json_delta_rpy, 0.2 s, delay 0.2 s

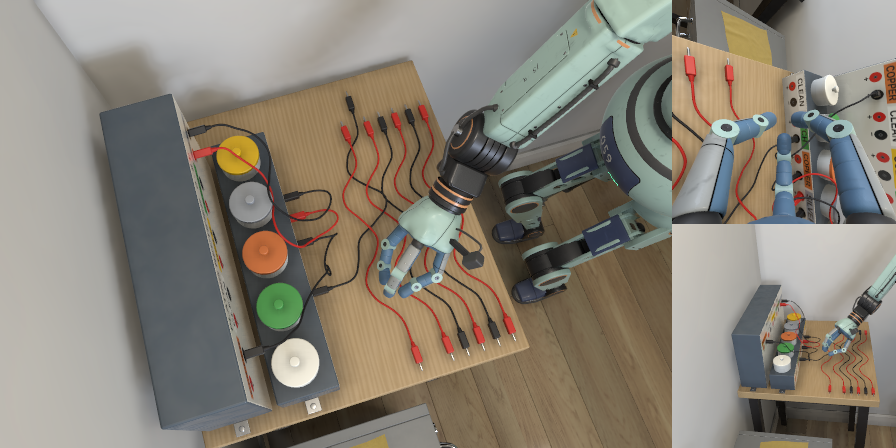R 549 188 125, 60 53 -60, 80 -45 40, 21, tips 0 -19 147, 16 9 147, -16 9 146. Camera 668 385 1026, -6 -33 -94, -97 22 -2

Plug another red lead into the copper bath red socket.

{"arm": {"position": {"x": -3.7, "y": 9.6, "z": -4.9}, "rotation": {"roll": -0.6, "pitch": 0.5, "yaw": 11.2}, "grip": 0.03, "thumb": {"thumb_x": 0.0, "thumb_y": 1.4, "thumb_z": -0.7}, "index": {"index_x": -2.3, "index_y": -1.3, "index_z": -1.2}, "middle": {"middle_x": 1.6, "middle_y": -0.8, "middle_z": -0.7}}}
